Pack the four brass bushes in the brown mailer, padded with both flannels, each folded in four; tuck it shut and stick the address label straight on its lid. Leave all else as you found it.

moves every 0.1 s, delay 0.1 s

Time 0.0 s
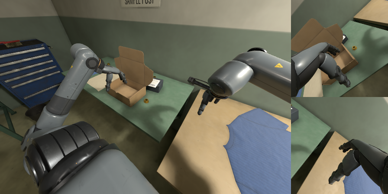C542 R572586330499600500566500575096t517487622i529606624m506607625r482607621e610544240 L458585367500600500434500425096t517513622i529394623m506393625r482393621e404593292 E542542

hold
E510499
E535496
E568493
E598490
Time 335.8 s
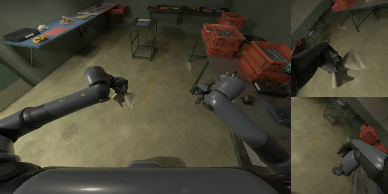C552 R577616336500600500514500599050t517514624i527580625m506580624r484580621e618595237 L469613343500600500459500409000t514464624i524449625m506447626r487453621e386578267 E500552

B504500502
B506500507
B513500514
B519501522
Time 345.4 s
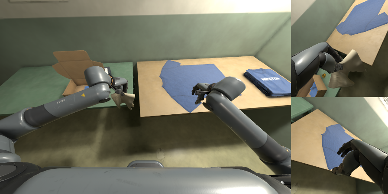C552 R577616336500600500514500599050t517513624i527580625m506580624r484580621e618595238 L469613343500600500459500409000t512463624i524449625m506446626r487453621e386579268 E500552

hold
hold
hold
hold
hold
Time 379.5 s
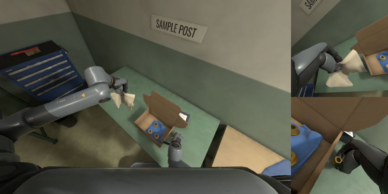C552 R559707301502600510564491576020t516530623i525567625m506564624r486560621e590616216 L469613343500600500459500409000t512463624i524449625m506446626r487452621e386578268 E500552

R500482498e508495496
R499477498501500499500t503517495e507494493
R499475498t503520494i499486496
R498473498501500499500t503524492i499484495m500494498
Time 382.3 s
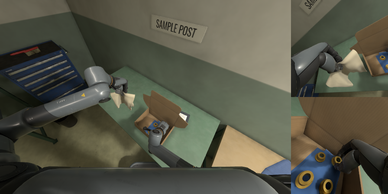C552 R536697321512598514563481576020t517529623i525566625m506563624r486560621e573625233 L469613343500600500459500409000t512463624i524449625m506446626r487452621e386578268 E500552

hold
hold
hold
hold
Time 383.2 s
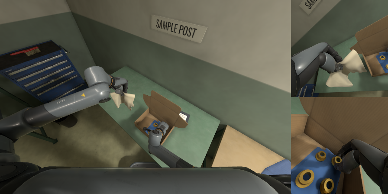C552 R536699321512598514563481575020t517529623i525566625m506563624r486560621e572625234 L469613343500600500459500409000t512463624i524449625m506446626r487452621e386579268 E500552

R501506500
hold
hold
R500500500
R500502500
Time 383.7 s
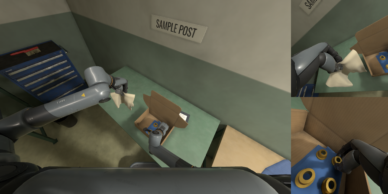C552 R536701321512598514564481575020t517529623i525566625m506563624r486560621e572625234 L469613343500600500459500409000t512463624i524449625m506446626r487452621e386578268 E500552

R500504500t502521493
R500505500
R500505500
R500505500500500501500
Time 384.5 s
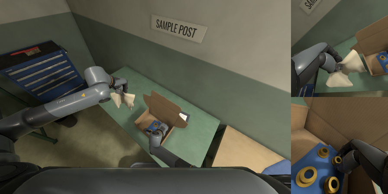C552 R536705321511598514564482575020t516529623i525566625m506564624r486560621e571625235 L469613343500600500459500409000t512463624i524449625m506446626r487452621e386579268 E500552

R500500500
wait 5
Rt502515496i499490498m500496499
Rt500503500i500498500m500499500
Rt500499500i500501500m500501500r500501500
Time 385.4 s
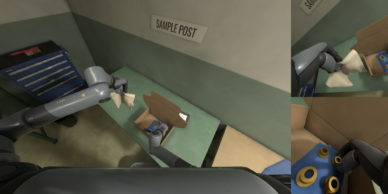C552 R536705321511598514564482575020t516529623i525567625m506564625r486558621e571625235 L469613343500600500459500409000t512463624i524449625m506446626r487452621e386579268 E500552

Rt500499500i500502500m500502500r500502500
Rt500499500i500502500m500502500r500503500
Rt500498500i500502500m500503500r500503500
Rt501493500i501506500m500507500r499509500
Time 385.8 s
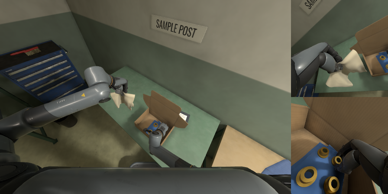C552 R536705321511598514564482575025t516526624i525569625m506566625r486561621e571625235 L469613343500600500459500409000t512463624i524449625m506446626r487452621e386579268 E500552

Rt501494500i500504500r499509500
Rt501496500m500505500r499510500
hold
hold
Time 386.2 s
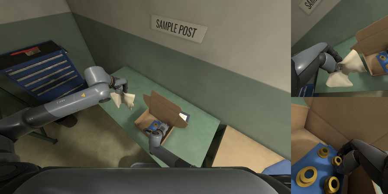C552 R536705321511598514564482575036t517521624i526573625m506572625r485571621e571625235 L469613343500600500459500409000t512463624i524449625m506446626r487452621e386578268 E500552

hold
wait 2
R500490499 L501504495500501500500
R500480498 L503507490
R501476498500499499500 L504509487500502500500
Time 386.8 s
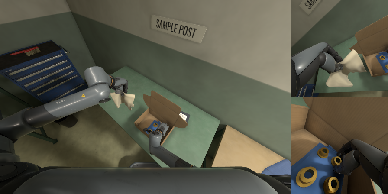C552 R536703321511598514564482575036t517520624i526573625m506573625r485573621e571625234 L469614342500600500459500409000t512463624i524449625m506446626r487452621e386579267 E500552

R501475497 L504510487500502500500
R502474495 L504510486500502500500
R504473491 L504511485500502500500
R508474485 L504513484500503500500
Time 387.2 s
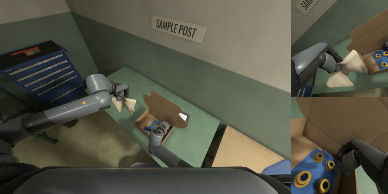C552 R536692319512598514563482576036t517520624i526573625m506573625r485573621e574625230 L471618337500600500456500410000t512463624i524449625m506446626r487452621e385580264 E500552

R512476479499500500500e518492480 L505514483500503500500
R518481475499498500500 L506514481500503500500
R522485473500495501500 L507514480499503500500
R526489472500493500500 L506515480499503500500
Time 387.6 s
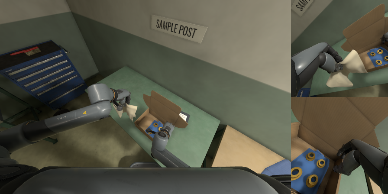C552 R542682311511598513562482577036t517520624i526573625m506573625r485573621e582621221 L473624329500600501452500412000t512463624i524449625m506446626r487452621e385583260 E500552

R528492472500491500500 L506516480500503500500
R528494473500491500500 L506516480500503500500e504518482
R528494473500491500500 L507516480500503500500e514538471
R526494474500491500500 L506514482500503500500e521546463
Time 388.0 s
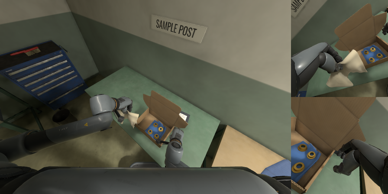C552 R553678299509599515552483584036t517520624i526573625m506573625r485573621e597610210 L476631321500600500448500414000t512463624i524449625m506446626r487452621e385587254 E500552

R525495475500492500500 L505513483500503500500e524540462
R524495477500493500500 L505513484500503500500e521529467
R522496478499493500500 L505512485500502500500e515518473
R520497481499494500500 L504511486500502500500e510510479
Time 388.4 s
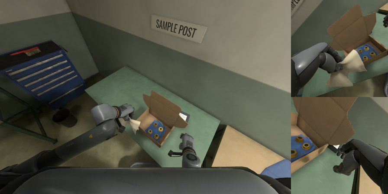C552 R565675288507598516541483590036t517520624i526573625m506573625r485573621e611593204 L478637313500600500444500417000t512463624i524449625m506446626r487452621e394604239 E500552

R517496483500494500500 L504510487500502500500e505505484
R517497483500494499500 L503510488500502500500e502502488
R515497484500495499500 L503508490500502500500
R509498491500497500500 L502505494
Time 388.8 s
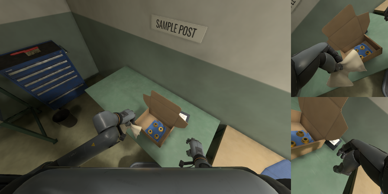C552 R573673280506599516532483593036t517520624i526573625m506573625r485573621e618579202 L480642307500600500442500419000t512463624i524449625m506446626r487452621e397607231 E500552

hold
hold
L499500500
R500500500
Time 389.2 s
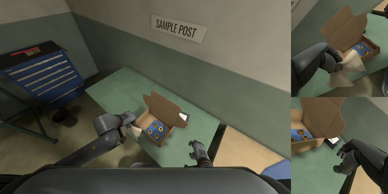C552 R575673278505599516529483594036t517520624i526573625m506573625r485573621e620575202 L480643306500600500441500419000t512463624i524449625m506446626r487452621e397607230 E500552

hold
hold
hold
hold
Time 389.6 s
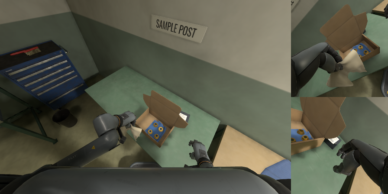C552 R575673278505599516529483594036t517520624i526573625m506573625r485573621e620575202 L480643306500600500441500419000t512463624i524449625m506446626r487452621e397607230 E500552

hold
hold
hold
hold
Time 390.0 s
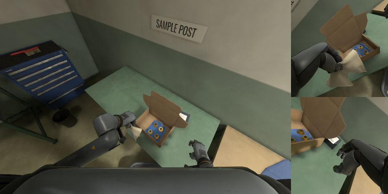C552 R575673278505599516529483594036t517520624i526573625m506573625r485573621e620575202 L480643305500600500441500419000t512463624i524449625m506446626r487452621e397607230 E500552

hold
hold
hold
hold
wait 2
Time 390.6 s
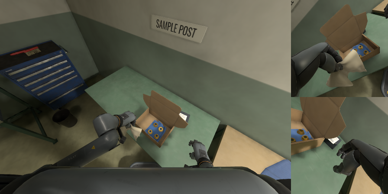C552 R575673278505599516529483594036t517520624i526573625m506573625r485573621e620575202 L480643306500600500441500419000t512463624i524449625m506446626r487452621e397607230 E500552

L504504497
L508509494500501500500
L510511492
L511511491500501500500
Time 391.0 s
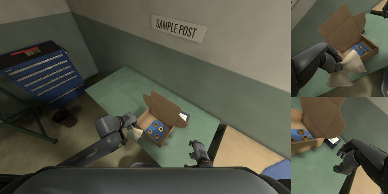C552 R575673278505599516529483594036t517520624i526573625m506573625r485573621e620575202 L483645304500600500440500420000t512463624i524449625m506446626r487452621e398607229 E500552

L511511491500501500500
L512512492500501500500
L512513491500502500500
L513514490
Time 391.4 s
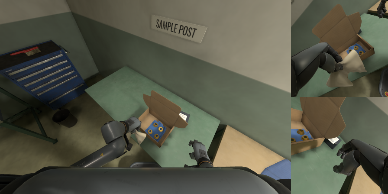C552 R575673278505599516529483594036t517520624i526573625m506573625r485573621e620575202 L488651300500600500439500421000t512463624i524449625m506446626r487452621e401610227 E500552

L514515489500502500500
L515516488
L515517488499502499500
L515519488
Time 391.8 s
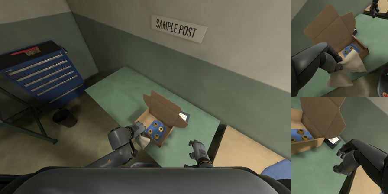C552 R575673278505599516529483594036t517520624i526573625m506573625r485573621e620575202 L494657295500600500437500422000t512463624i524449625m506446626r487452621e405613225 E500552

L513522491500501500500
L511525494
L508527498
L506527502
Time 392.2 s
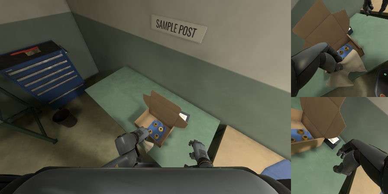C552 R575673278505599516529483594036t517520624i526573625m506573625r485573621e620575202 L499668292500600499436500423000t512463624i524449625m506446626r487452621e410615223 E500552

L507524508501500499500
L510520513502500498500
L513516515503500498500
L514512516503500498500
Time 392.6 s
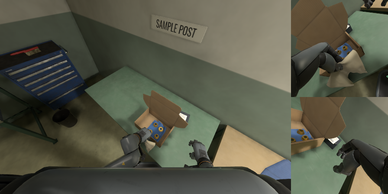C552 R575673278505599516529483594036t517520624i526573625m506573625r485573621e620575202 L503678296502600501436502423000t512463624i524449625m506446626r487452621e415618224 E500552

L514510516503500497500
L513509515
L512507514502500498500
L511505514503500498500
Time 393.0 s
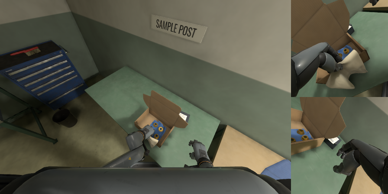C552 R575673278505599516529483594036t517520624i526573625m506573625r485573621e620575202 L509682303504600505436506423000t512463624i524449625m506446626r487452621e421621228 E500552

L511506513503500498500
L511505512503500498500
L510504512502500498500
L508504511502500498500
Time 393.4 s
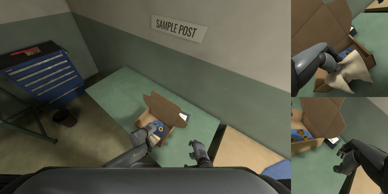C552 R575673278505599516529483594036t517520624i526573625m506573625r485573621e620575202 L514685308507599509436511424000t512463624i524449625m506446626r487452621e426623232 E500552

L505502507
hold
hold
hold
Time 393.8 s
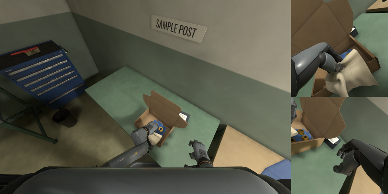C552 R575673278505599516529483594036t517520624i526573625m506573625r485573621e620575202 L516685311509599510436513424000t512463624i524449625m506446626r487452621e428624233 E500552

hold
hold
hold
hold
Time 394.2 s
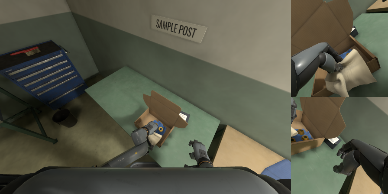C552 R575673278505599516529483594036t517520624i526573625m506573625r485573621e620575202 L516685311509599510436513424000t512463624i524449625m506446626r487452621e428624233 E500552

hold
hold
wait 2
L503501503
L505503505501500499500
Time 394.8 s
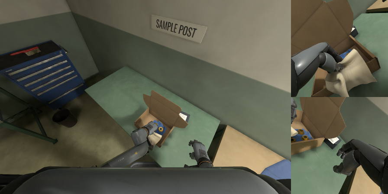C552 R575673278505599516529483594036t517520624i526573625m506573625r485573621e620575202 L516685311509599510436513424000t512463624i524449625m506446626r487452621e428624233 E500552

L507504507
L507505507501500499500
L508505508502500499500
L508506509502500498500
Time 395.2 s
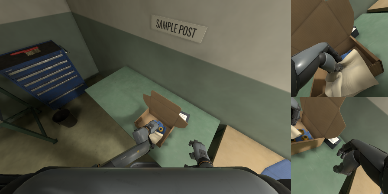C552 R575673278505599516529483594036t517520624i526573625m506573625r485573621e620575202 L519687314510599511437515424000t512463624i524449625m506446626r487452621e431625235 E500552

L509506510502500498500
L509506510
L510507511502500499500
L510507511502500498500
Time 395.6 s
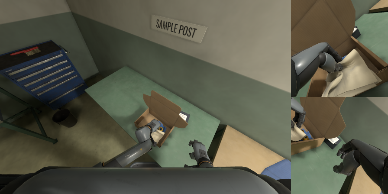C552 R575673278505599516529483594036t517520624i526573625m506573625r485573621e620575202 L523690318512598514437518425000t512463624i524449625m506446626r487452621e436626238 E500552

L509507511502500498500
L509507511502500498500
L509507510502500498500
L508506509502500499500
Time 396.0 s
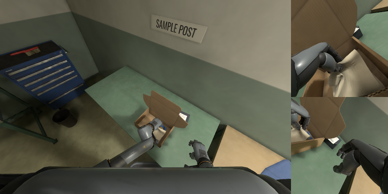C552 R575673278505599516529483594036t517520624i526573625m506573625r485573621e620575202 L527693323514598517437522425000t512463624i524449625m506446626r487452621e442626240 E500552

L506505508502500499500
L506505508
L506505507501500499500
L505504506501500499500
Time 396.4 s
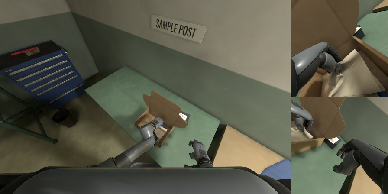C552 R575673278505599516529483594036t517520624i526573625m506573625r485573621e620575202 L530696327516597519438525426000t512463624i524449625m506446626r487452621e447626242 E500552

L503502503501500499500
hold
hold
hold
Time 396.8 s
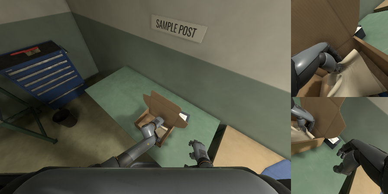C552 R575673278505599516530483594036t517520624i526573625m506573625r485573621e620575202 L532697328517596520438526426000t512463624i524449625m506446626r487452621e450626243 E500552

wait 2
L498500499499500500500
L496501497499500501500
L495501497499500501500
L495501496498500501500
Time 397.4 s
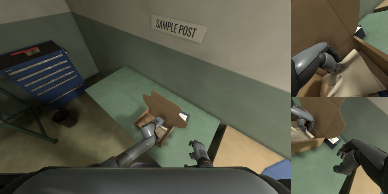C552 R575673278505599516529483594036t517520624i526573625m506573625r485573621e620575202 L531697328516597519438525426000t512463624i524449625m506446626r487452621e449626242 E500552

L496500497
L497500497499500502500
hold
L499500499
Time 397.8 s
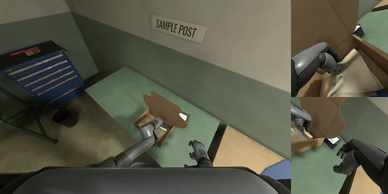C552 R575673278505599516529483594036t517520624i526573625m506573625r485573621e620575202 L529697326515597517437523425000t512463624i524449625m506446626r487452621e447626243 E500552

L499500500
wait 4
Lt509465483i498519491m500513493r500499500
Lt507480492i500506497m500503496r499492500
Lt505502499i501488501m500490498r499485500
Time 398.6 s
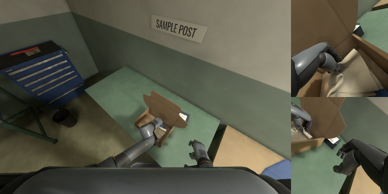C552 R575673278505599516529483594036t517520624i526573625m506573625r485573621e620575202 L529697326514597517437522425000t512463624i524449625m506446626r487452621e446626243 E500552

Lt504514500i502483500m500485498r498481501
Lt504517500i502482500m500486499r499488500
Li501489499r499491499
Lt500505500i500496499m500497500
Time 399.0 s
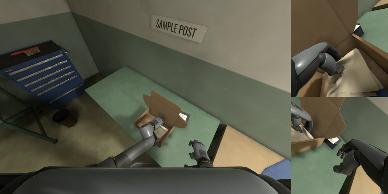C552 R575673278505599516529483594036t517520624i526573625m506573625r485573621e620575202 L529697326514597517437522425022t517472623i525434625m506433624r486434622e447626243 E500552

Lr500497500
hold
Lt500499500
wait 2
L500494500
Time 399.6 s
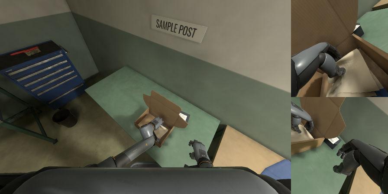C552 R575673278505599516529483594036t517520624i526573625m506573625r485573621e620575202 L529697326514597517437522425031t517477623i526430624m506430624r485430621e447626243 E500552

L500488500e491499504
L500485500
L499483500
L497481500499500500500
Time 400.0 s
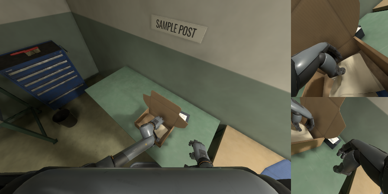C552 R575673278505599516529483594036t517520624i526573625m506573625r485573621e620575202 L529693326514597517437522425030t517476623i526430624m506430624r485430621e444626243 E500552

L494480500
L491481499499500501500
L488482499498500501500
L487484500498500501500
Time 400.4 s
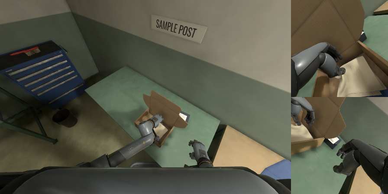C552 R575673278505599516529483594036t517520624i526573625m506573625r485573621e620575202 L526685326514598516437521425030t517476623i526430624m506430624r485430621e438625244 E500552

L489486500498500501500
L491488500
L492490500499500501500
L495494500
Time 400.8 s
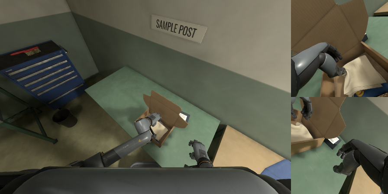C552 R575673278505599516529483594036t517520624i526573625m506573625r485573621e620575202 L522678326513598514437519425030t517476623i526430624m506430624r485430621e432624245 E500552

hold
hold
hold
R502500503501502504500t500495500i500505500m500505500r500505500
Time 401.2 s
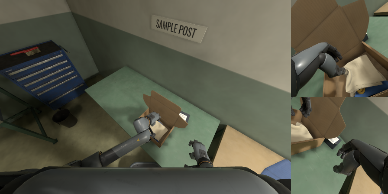C552 R575673278505599516529483594036t517520624i526573625m506573625r485573621e620575202 L520677326512598513437518424030t517476623i526430624m506430624r485430621e430624246 E500552

R504500507502504508500t500490500i501510500m500511500r499511500
R505500509502504510500t500489500i501511500m500511500r499511500e504495506
R506500509502504510500
R506500510502505511500
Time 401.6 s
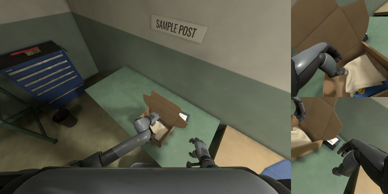C552 R577673281495598519536484592056t517511624i527583625m506583625r484583621e621573203 L520677326512598513437518424030t517476623i526430624m506430624r485430621e430624246 E500552

R507500511502506512500
R507500511503506513500r500501500
R507500512503506514500
R508500513503507515500
